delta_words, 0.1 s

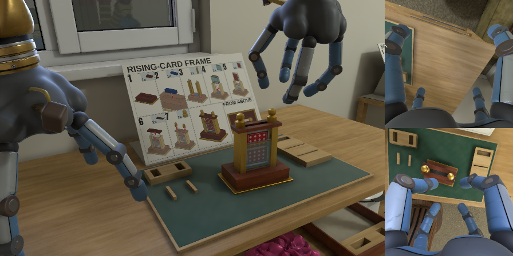R 190 132 585, -13 95 29, 97 18 -14, 70, tips 0 -44 179, 45 -1 179, 0 45 179, -44 0 179. L -193 221 342, 8 100 6, -5 7 -100, 195, tips 0 110 179, 110 0 179, 0 -110 179, -110 0 179. Base. Camera 1127, -2 35 94, 100 5 0

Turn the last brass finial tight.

R right 3 up 4 near 10 tipaway 4 ccw 3 tipright 1 close 1t500499501i500500500m500500500r500500500 L left 1 B500500500
